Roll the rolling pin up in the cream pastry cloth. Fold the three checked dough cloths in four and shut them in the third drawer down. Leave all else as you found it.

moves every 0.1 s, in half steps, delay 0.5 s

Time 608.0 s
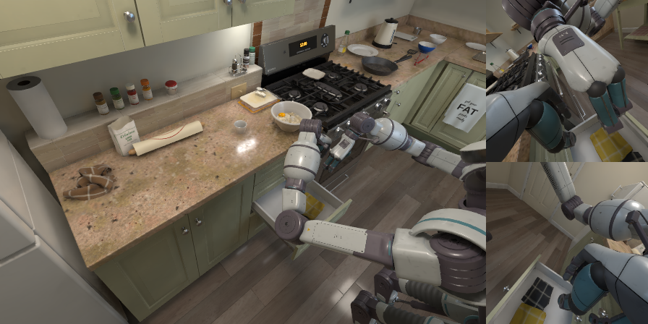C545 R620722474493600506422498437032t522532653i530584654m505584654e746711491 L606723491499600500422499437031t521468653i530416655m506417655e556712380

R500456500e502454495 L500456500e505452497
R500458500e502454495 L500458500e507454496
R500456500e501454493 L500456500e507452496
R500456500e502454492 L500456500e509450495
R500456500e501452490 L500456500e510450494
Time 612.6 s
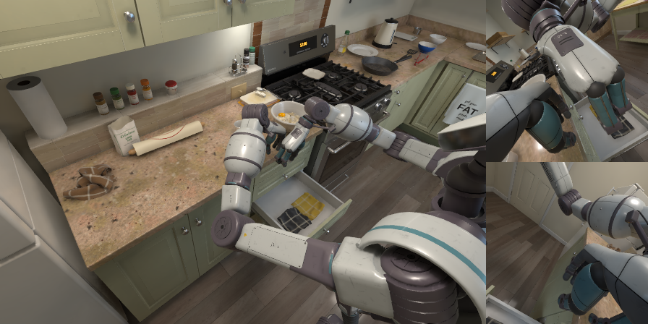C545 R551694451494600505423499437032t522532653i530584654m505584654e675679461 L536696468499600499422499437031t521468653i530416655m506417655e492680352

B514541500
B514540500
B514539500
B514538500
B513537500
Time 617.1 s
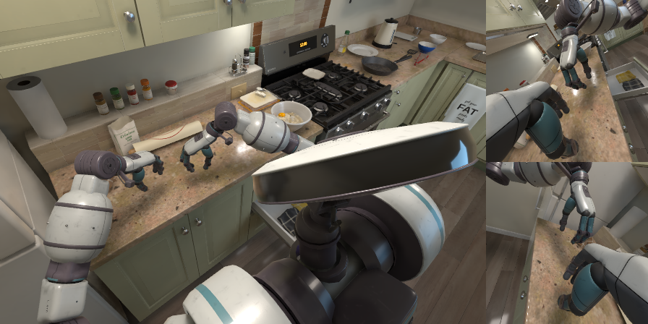C545 R456687432500600499401500488035t521530653i530586654m505586654e583677437 L418682404505599515463516409062t521483653i530401655m506401655e398684272

R416500511501526502500 L474490466508482498500
R421502510501524502500 L476492470506484499500
R424502508501522502500 L480490472504486500500
R424506508501520502500 L480492472504488500500
R423508509501520502500 L481492474504490500500
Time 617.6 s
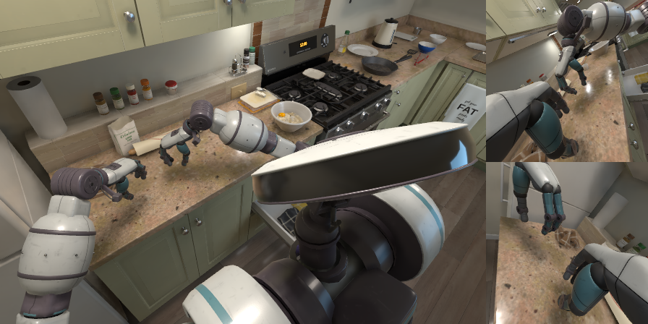C545 R435685435501600499401501511035t521530653i530586654m505586654e565676436 L410678394504597522479523405062t521483653i530401655m506401655e397683258

R422510508501520502500 L481492474504490500500
R423512507501520502500 L481492474504488500500
R423514507501520502500e436484476 L484492477504488500500
R421518506501520502500 L485494478505490502500
R421520506502520503500 L486494480505490502500
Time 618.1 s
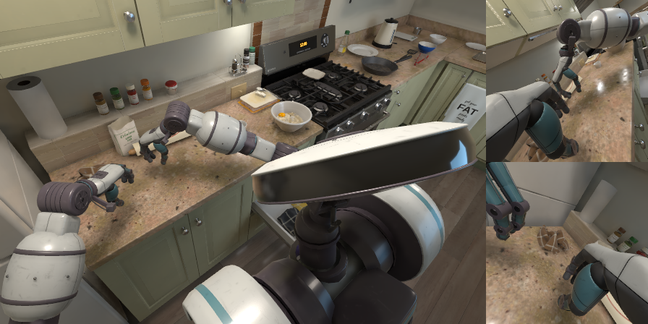C545 R413685438500600498406501534035t521530653i530586654m505586654e542674431 L403675386502596529493529404062t521483653i530401655m506401655e399682244

R420522504500520504500 L487494482504490500500
R421524503499520503500 L488496484504488500500
R421524503501518502500 L491496484504488500500
R426524503501518502500 L493498488504490500500
R432522502501516502500e442464466 L495496491504492500500
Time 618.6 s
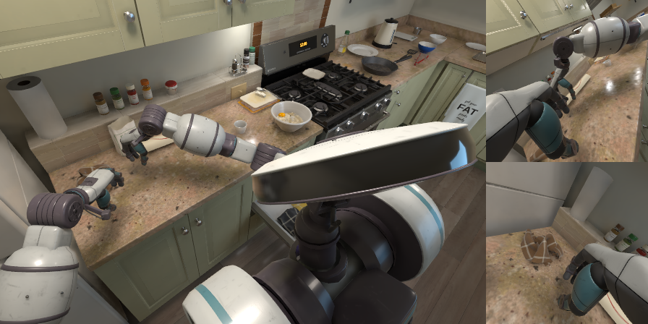C545 R392689439499600497413501550035t521530653i530586654m505586654e524670424 L398673380498595533503533406062t521483653i530401655m506401655e400680235

R448520502501512502500e458458482 L497500495503492501500
R463512503504510502500e473460492 L501500497503494501500
R480508502e487478498
R494504501501502502500
L500498500
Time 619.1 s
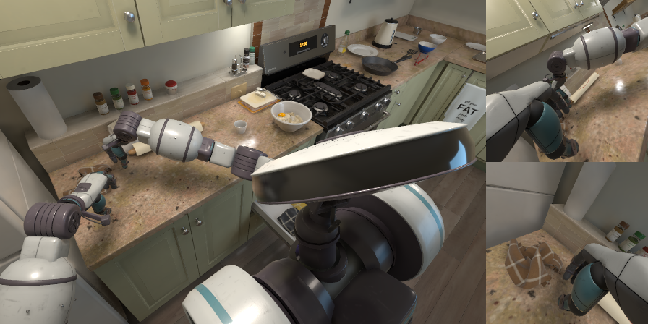C545 R374694440498600495422501563035t521530653i530586654m505586654e509665415 L396672376496593536511536407062t521483653i530401655m506401655e402680231

hold
hold
hold
R500502500
R500506500
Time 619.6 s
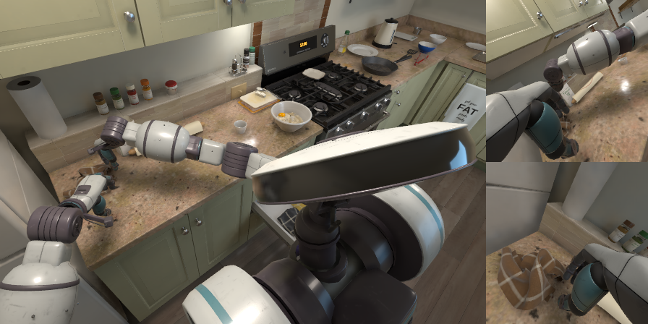C545 R366697440497600496427500568035t521530653i530586654m505586654e502657412 L396672376494593537515538409062t521483653i530401655m506401655e403681229

R500510500e501494502
R500512500e500492504
R500510500502500499500e500492504
R499516498e499498503 L500502500
R497512499e499494503
R500512500e499494503
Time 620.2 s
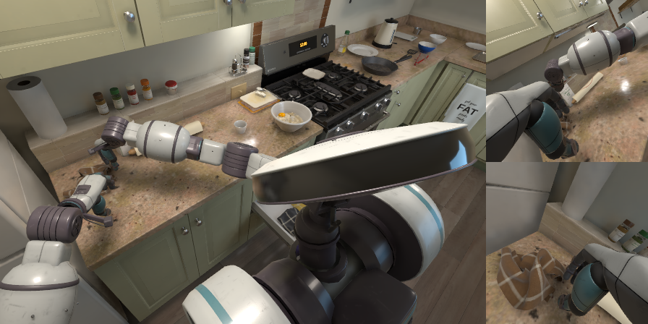C545 R366697440496600496427500568035t521530653i530586654m505586654e502658412 L396672376494593537515538409062t521483653i530401655m506401655e403681229

R500512500e499494503
R499512498e499496503
R497510499502500499500e498496501
R497510499e497494499
R499512498e497494502
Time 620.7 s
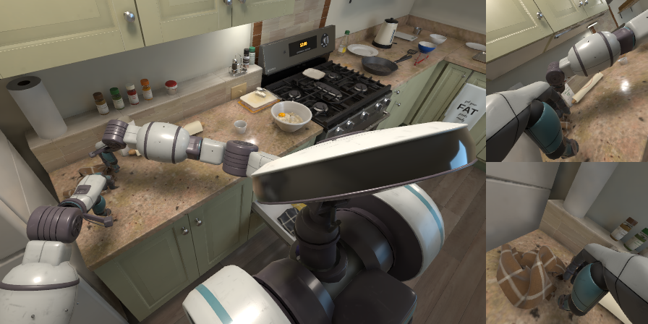C545 R365701440497600497427500568035t521530653i530586654m505586654e502656413 L396672376494593537515538409062t521483653i530401655m506401655e403681229

R499512498e498494501
R500514500e497496502
R497510499e495496498
R497512499501500497500e495496496
R496512498e494494497
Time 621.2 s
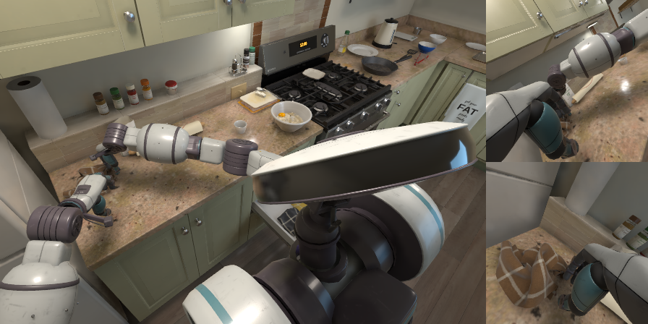C545 R365704440497600498427500568035t521530653i530586654m505586654e502655413 L396672376494593537515538409062t521483653i530401655m506401655e403681229

R496512498e495494498
R497510499e497492499
R497508499e496492498
R495510498502500499500e494492497
R492510498e491492496 Le496494498
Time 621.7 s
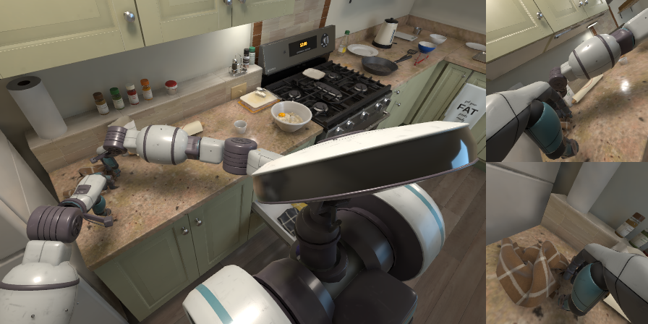C545 R365707440499600498427500568035t521530653i530586654m505586654e501653413 L396672376494593537515538409062t521483653i530401655m506401655e403681229

R492510498e490492494
R492506498e491490492
R493506495e489490493
R491508496e488492491
R491508496502500499500e488492491
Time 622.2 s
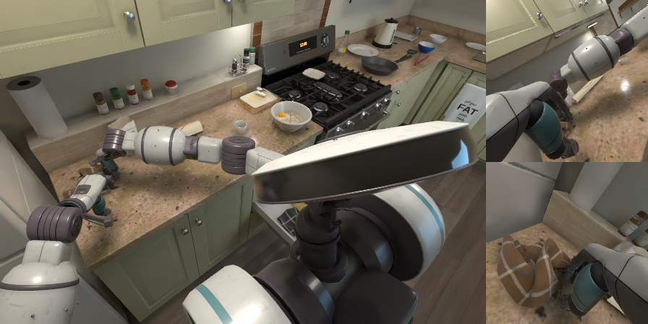C545 R364710440499600499427500568035t521530653i530586654m505586654e499651412 L396672376494593537515538409062t521483653i530401655m506401655e402681229

R491506496e487492489
R491504496e490492490
Re494496494
hold
hold
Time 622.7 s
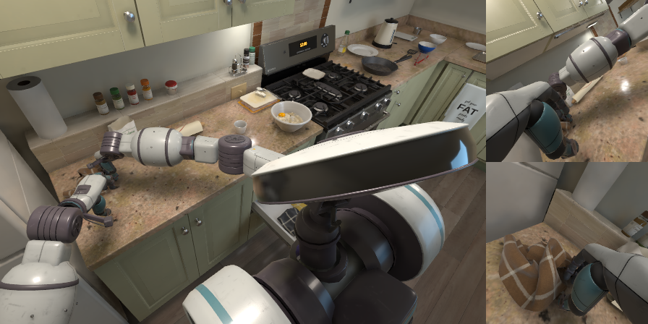C545 R361712439500600499427500568035t521530653i530586654m505586654e496649410 L396672376494593537515538409062t521483653i530401655m506401655e402680229

hold
hold
R500504500
R500506500
R500508500
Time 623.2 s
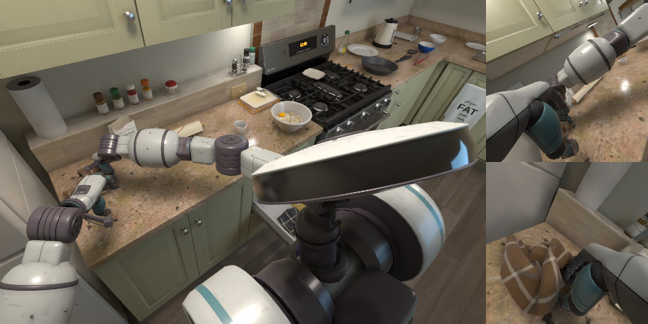C545 R360713438500600500427500568035t521530653i530586654m505586654e495648408 L396672376494593537515538409062t521483653i530401655m506401655e402680229

R500508500
R500508500
R500510500
hold
hold
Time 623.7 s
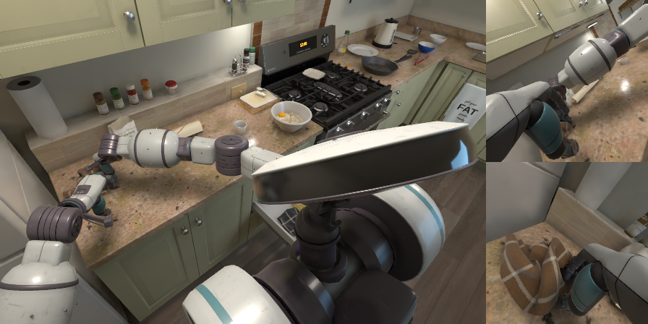C545 R360714438500600500427500568035t521530653i530586654m505586654e495648408 L396672376494593537515538409062t521483653i530401655m506401655e402680229

Ri500499500
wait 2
R500508500t500502500i500498500m500498500
Rt500505500i500496500m500495500
hold
Ri500495500m500495500
R499508503t501506500i500495500m500495500
Ri500495500m500495500
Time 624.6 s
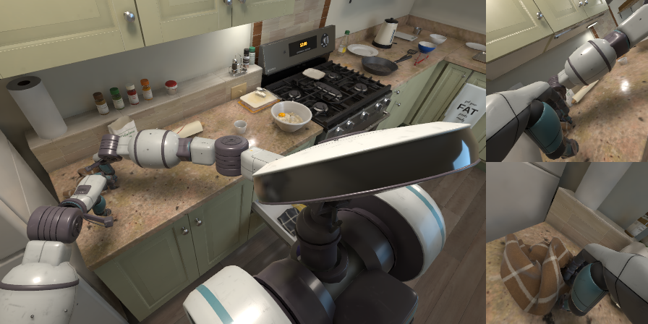C545 R360714438500600500427500568035t521531653i530586654m505586654e495648408 L396672375494593537515538409062t521483653i530401655m506401655e402680229

Rt501505500i500495500m500495500
Rt500507500i500495500m500495500
R499508503i500495500m500495500
Rt500508499i500494500m500495500
Rt501510499i500494500m500495500
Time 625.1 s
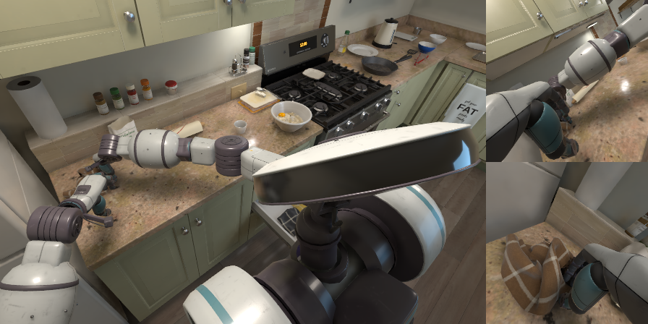C545 R360714438500600500427500568025t521534654i530581655m505578654e495648408 L396672375494593537515538409062t521483653i530401655m506401655e402680229

Ri500494500m500495500
Rt501508499i500494500m500495500
R499508503t500509499i500494500m500495500
Ri500493499m500495500
Rt500508499i500493499m500495500
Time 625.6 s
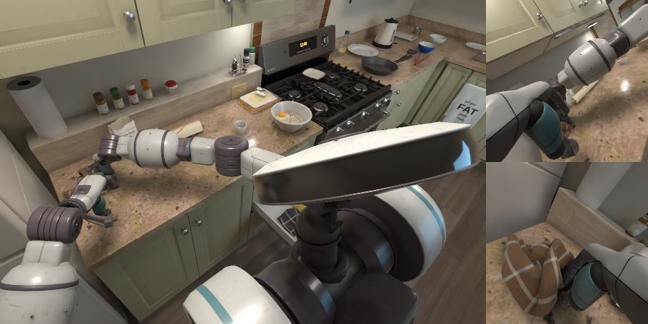C545 R360714438500600499427500568012t521538654i530572655m505570655e494648408 L396672375494593537515538409062t521483653i530401655m506401655e402680229

Rt501508499
Rt501508499
Rt501509499
R500510504t501508498i500498499
Rt502519494i499489496m501494497
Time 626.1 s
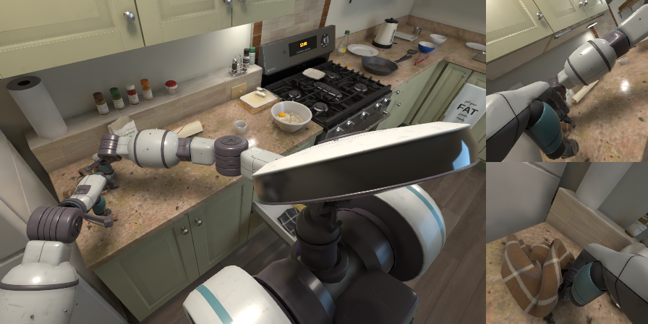C545 R360714438500600500427500568000t521545654i530563655m505563655e494648408 L396672375494593537515538409062t521483653i530401655m506401655e402680229

Rt504532487i499481492m501490495
Rt505539482i498475488m502487493
hold
hold
Rm497490494
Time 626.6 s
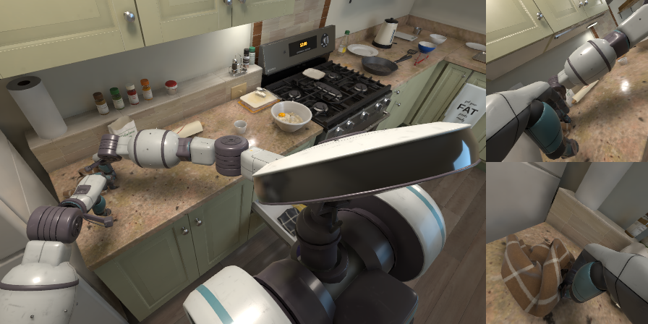C545 R360714438500600500427500568000t521547655i530563655m505561655e494648408 L396672375494593537515538409062t521483653i530401655m506401655e402680229

hold
hold
hold
hold
hold
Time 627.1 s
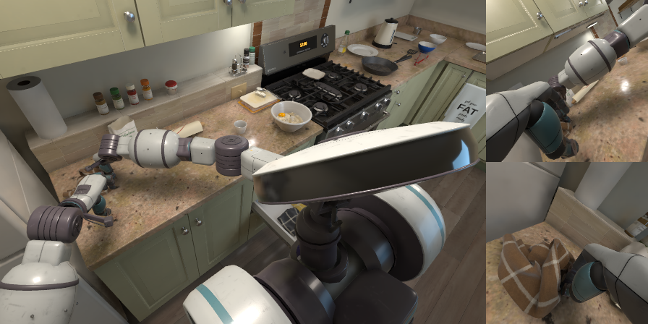C545 R360714438500600500427500568000t521552653i531561654m509559654e495648408 L396672376494593537515538409062t521483653i530401655m506401655e402680229

R501510502
hold
hold
R499508503
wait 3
R499510503
hold
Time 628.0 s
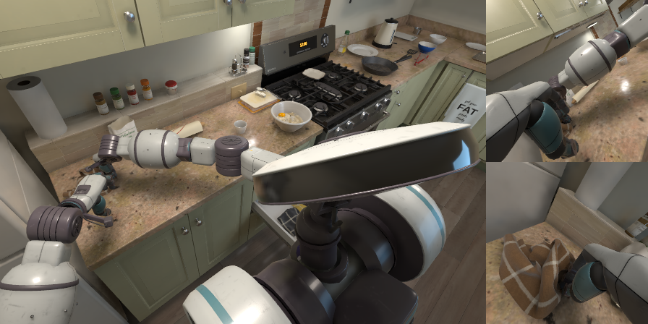C545 R360714438500600500427500568000t520553653i531561655m504557653e495649408 L396672375494593537515538409062t521483653i530401655m506401655e402680229

hold
R498502501
R499498503
R502492503
R506478503
R508466502e510474517
R511458499e512462525
R514456501500498500500e518466529
R519458501499496503500e527480535
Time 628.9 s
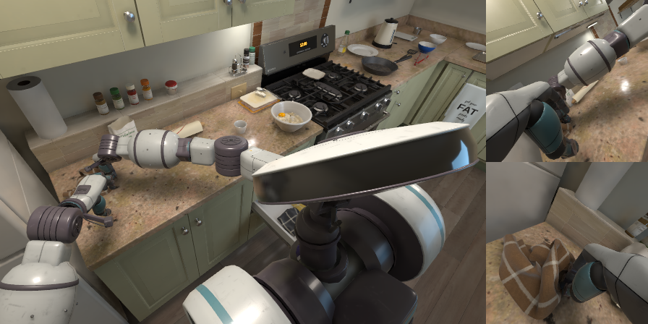C545 R360714438500600500427500568000t520553653i531561655m504557653e495648408 L396672376494593537515538409062t521483653i530401655m506401655e402680229

R519456501498496505500t502498501i499500500m501506502e533484539
R526458501498496505500i499503500m501508502
R530462499498496504500
R527462499498496504500
R526468497498496504500
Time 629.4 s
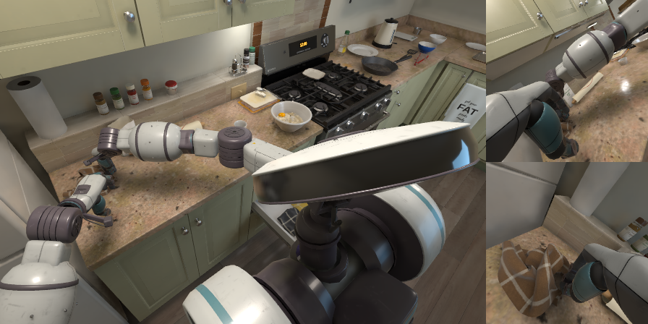C545 R363704438499600501426499568000t520553653i531561655m504557653e500641415 L396672375494593537515538409062t521483653i530401655m506401655e403680229

R522478499499498503500t502502499i500503500
R518484499
R509492500
hold
hold
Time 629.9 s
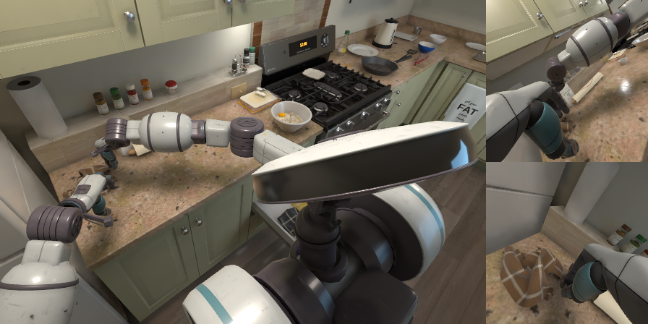C545 R369694438494600500424496565000t519549654i530562654m505564655e510639425 L396672376494593537515538409062t521483653i530401655m506401655e402680229

Rt502503499
Ri501507501
R497502499t502498500i501508501m500504500
R492502498t502486501i501519502m500515501
R488504495500502500500t502477500i501525501m500521500
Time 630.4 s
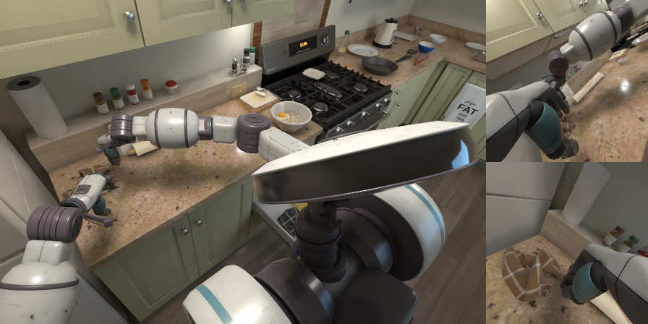C545 R372691438493600500424495565000t519549654i530561654m505565655e512638427 L396672376494593537515538409062t521483653i530401655m506401655e402680229

R488504495t501478500i500524499m501516499
R490506494500502500500t500487499m501513499
R491506496502502499500i499507499
R489506497502504499500
R489504497i499500499
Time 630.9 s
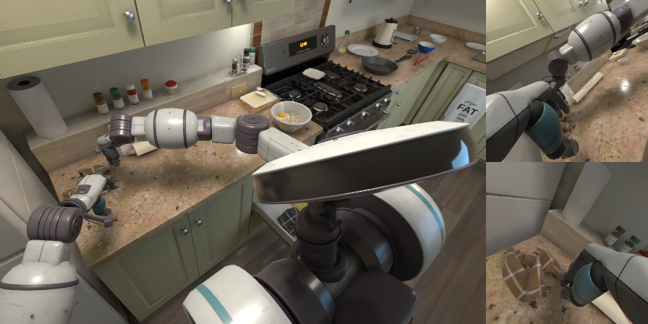C545 R371691438494600500424495565010t521542654i531571657m505573655e512639426 L396672376494593537515538409062t521483653i530401655m506401655e402680229

R488504495499502498500
R491506496499502498500
R491506496
R491508496502504499500
R489506497
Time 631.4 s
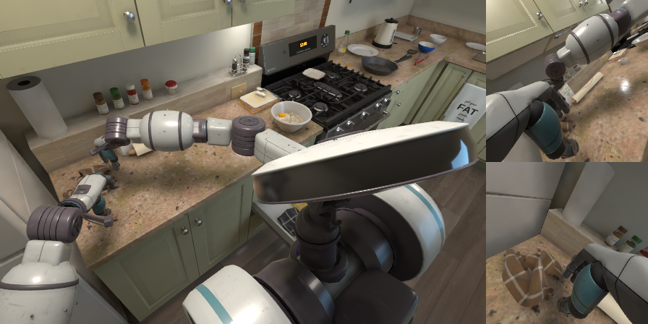C545 R368692437494600500426495567045t521525653i530591655m506590654e508639424 L396672376494593537515538409062t521483653i530401655m506401655e402680229

R491506496
R491508496500504500500
R492510498e488496491
R491508496501504497500
R491506496
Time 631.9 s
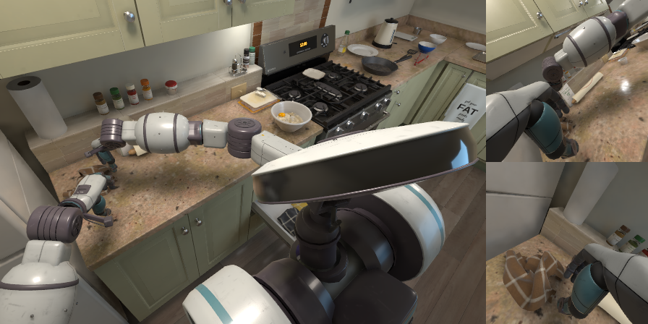C545 R366694436495600500427496568045t521525653i529590654m506590654e505639421 L396672376494593537515538409062t521483653i530401655m506401655e402680229

R491508496
R493510499500504500500
R492508498500504500500
R494508497501504497500
R494510497
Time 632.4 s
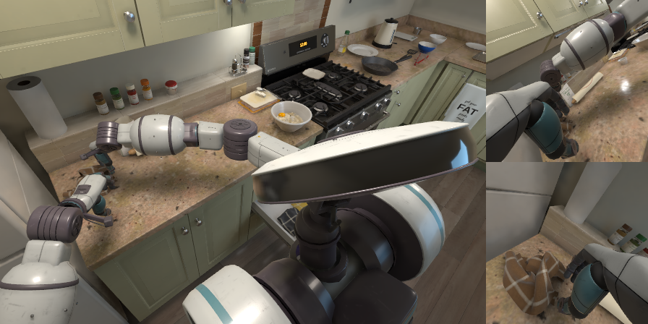C545 R363696435497600500429497570045t521525653i529590654m506590654e500638417 L396672376494593537515538409062t521483653i530401655m506401655e402680229

R494510497500502500500
R493510499500502500500
R495510498
R494510497500502500500
R495512498
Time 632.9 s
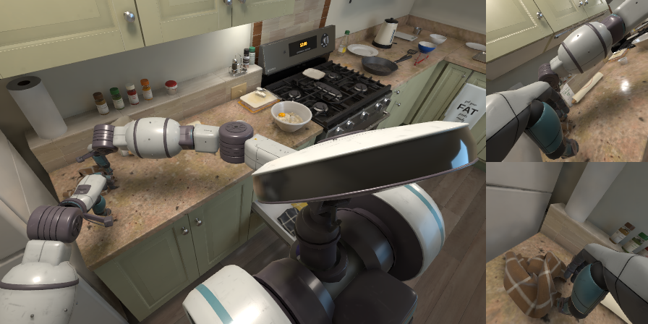C545 R361698434498600501431498572045t521525653i529590654m506590654e497639414 L396672376494593537515538409062t521483653i530401655m506401655e402680229

R495510498499502498500
R495512498
R495512498502502499500
R496512498502502499500
R497510499
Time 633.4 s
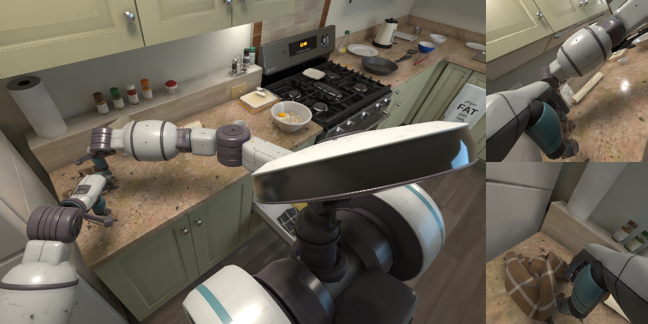C545 R359701434498600500432498573045t521525653i529590654m506590654e495640411 L396672376494593537515538409062t521483653i530401655m506401655e402680229

R498512501500502500500
R498512501
R497512499
R497510499
R499512498
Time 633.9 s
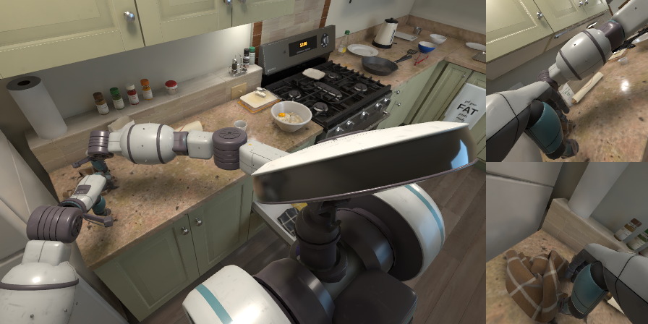C545 R358704433499600500433499574045t521525653i529590654m506590654e493641408 L396672376494593537515538409062t521483653i530401655m506401655e402680229

R500512500
R500512500499502498500
R500512500
R499512498500500500500
R500514500
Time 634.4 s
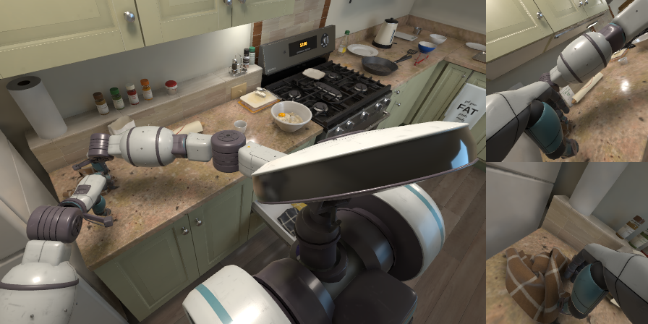C545 R358707433499600500434499575045t521525653i529590654m506590654e492643407 L396672376494593537515538409062t521483653i530401655m506401655e402680229

R500512500
R500512500
R500512500
hold
R500504500
